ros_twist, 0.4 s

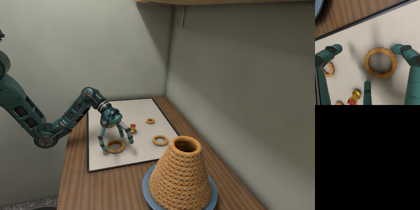R 417 -275 53, 10 -36 -93, -24 89 -38, 121, tips 0 -69 152, 60 34 152, -60 35 152. Base. Camera -3 -859 583, 68 60 -43, 68 -73 7

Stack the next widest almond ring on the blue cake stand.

twist: {linear: {x: -0.002, y: -0.001, z: -0.042}, angular: {x: 0.00, y: 0.00, z: 0.00}}
gripper: {position: 0.109}
thumb: {thumb_x: 0.000, thumb_y: 0.009, thumb_z: 0.002}
index: {index_x: -0.022, index_y: -0.012, index_z: 0.003}
middle: {middle_x: 0.023, middle_y: -0.013, middle_z: 0.003}
cmd_vel: {linear: {x: 0.000, y: 0.000}, angular: {z: 0.000}}
